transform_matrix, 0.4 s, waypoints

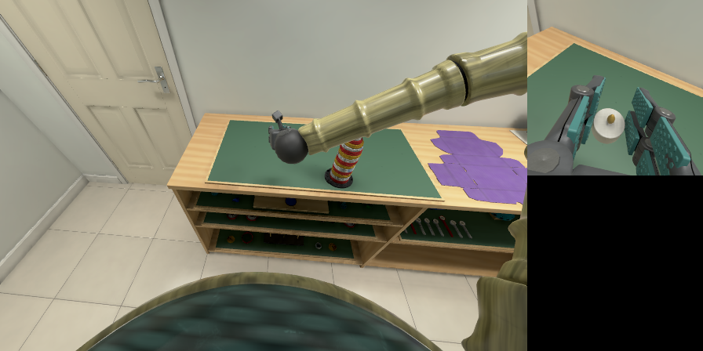R 734 4 248, 87 15 -46, 17 -99 0, 35. Base. Camera 129 6 688, 67 6 -74, 8 -100 0
matrix: 0.457 0.170 0.873 0.734 0.076 -0.985 0.152 0.004 0.886 -0.003 -0.463 0.248; gripper: 0.035
base: 0.000 0.000 0.000

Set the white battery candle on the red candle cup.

matrix: 0.451 0.231 0.862 0.742 0.107 -0.973 0.204 -0.119 0.886 0.000 -0.463 0.337; gripper: 0.034
